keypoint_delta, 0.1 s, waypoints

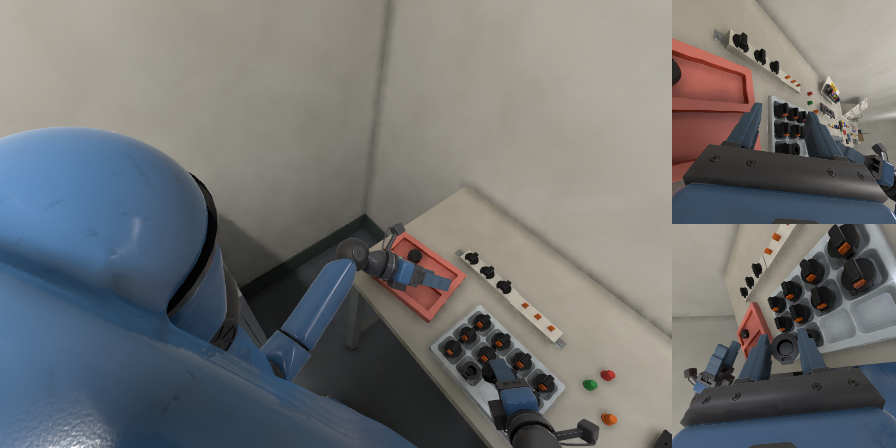R 333 703 139, 16 65 74, 28 69 -67, 38. L 241 701 351, 91 40 -7, 25 -70 -67, 60. Base. Camera 1603, 0 80 59, 100 0 0

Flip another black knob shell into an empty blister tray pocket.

R498500504510520485516501487 L503495514494528504487511517 B500500500
